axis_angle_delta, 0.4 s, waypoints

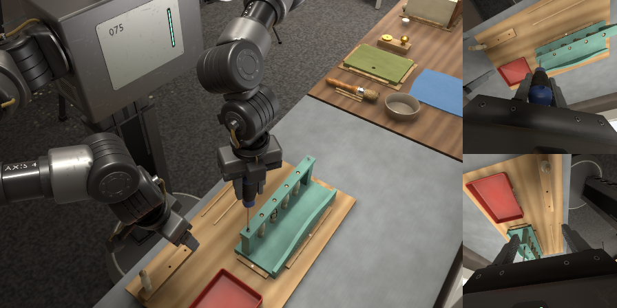R 458 -210 205, -4 31 -95, -99 -13 0, 84. L 526 -67 276, 0 0 -100, 46 89 0, 33. Base. Camera 860 -433 925, -49 47 -74, 71 71 -2

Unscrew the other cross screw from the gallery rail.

right position: 0.0 0.0 0.0
left position: -0.1 -0.2 0.6; rotation: -0.01 0.00 -1.00 6.3; gripper: 0.0
